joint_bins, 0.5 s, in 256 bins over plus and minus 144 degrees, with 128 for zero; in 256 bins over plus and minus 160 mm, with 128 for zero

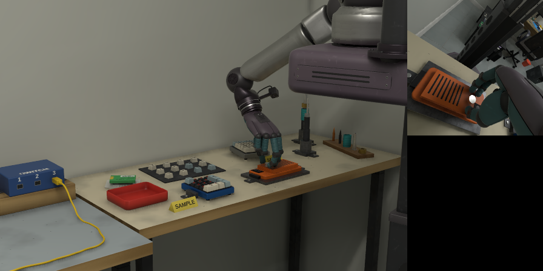R joints 56 97 55 69 -66 88 -155, 422 -202 866, 0 0 -100, -96 30 0, 26, tips 15 27 124, 23 68 126, 6 68 125, -10 41 61, -22 40 55. Torso joints 903. Base. Camera -442 1091 1311, 63 -74 -24, -76 -65 0

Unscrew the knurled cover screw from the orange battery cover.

137 130 131 128 138 119 151 69 128 128 128 128 127 128 128 128 128 128 128 130 128 128 129 129 128 128 128
